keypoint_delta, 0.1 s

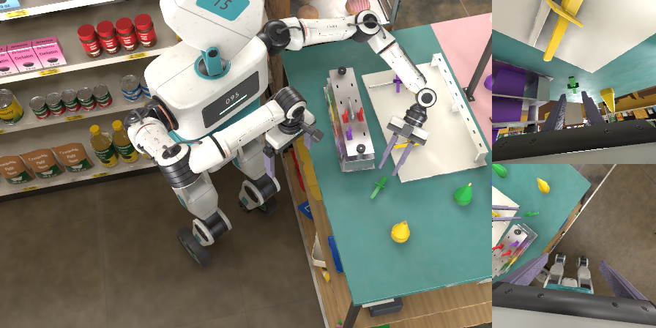R 42 1361 808, 0 100 0, -76 0 -64, 128. L 375 1665 938, -44 62 -64, 82 0 -57, 38. Base. Camera 1728, -5 86 50, 100 6 0

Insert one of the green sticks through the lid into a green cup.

L495515495503502500502502499 B500500500
